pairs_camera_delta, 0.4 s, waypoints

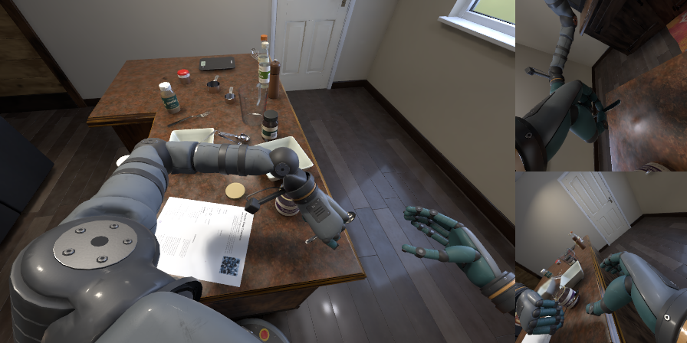R 334 125 446, -85 -18 50, 48 -67 57, 83, tips 15 -2 124, 21 96 125, 4 96 125, -12 97 122, -28 97 106. L 162 149 495, 38 46 80, -49 -64 59, 0, tips 17 -37 107, 19 -53 108, 7 -44 67, -10 -41 59, -21 -40 54. Camera 1469, 0 -65 -76

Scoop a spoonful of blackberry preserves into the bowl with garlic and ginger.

R: position x=+0 y=+0 z=+0 rotation rx=+0.1 ry=+0.1 rz=+0.3 grip=-1 thumb thumb_x=+0 thumb_y=+0 thumb_z=+0 index index_x=+0 index_y=+0 index_z=+0 middle middle_x=+0 middle_y=+0 middle_z=+0 ring ring_x=+0 ring_y=+1 ring_z=+0 little little_x=+0 little_y=+0 little_z=+0 | L: position x=+0 y=-15 z=-18 rotation rx=-0.3 ry=+0.2 rz=+0.3 grip=+1 thumb thumb_x=+0 thumb_y=-4 thumb_z=-2 index index_x=+0 index_y=+3 index_z=-1 middle middle_x=+0 middle_y=+0 middle_z=+0 ring ring_x=+0 ring_y=+0 ring_z=+1 little little_x=+0 little_y=+0 little_z=+1
